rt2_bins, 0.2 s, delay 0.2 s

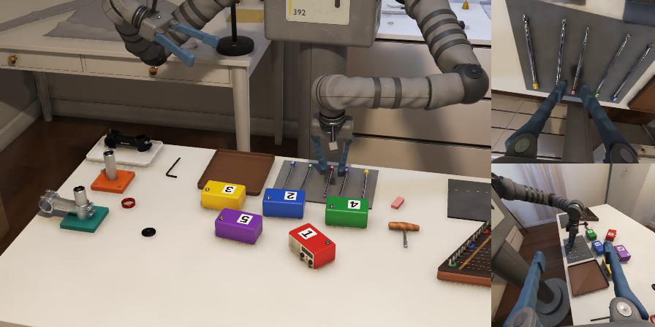R 383 -240 329, 12 92 -36, 99 -12 4, 124. L 392 106 40, -25 -1 -97, 5 -100 0, 30. Camera 1902 357 1002, -81 -26 -53, -29 96 -4

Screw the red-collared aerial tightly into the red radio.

0 128 128 128 128 128 128 0 125 127 126 128 128 128 213
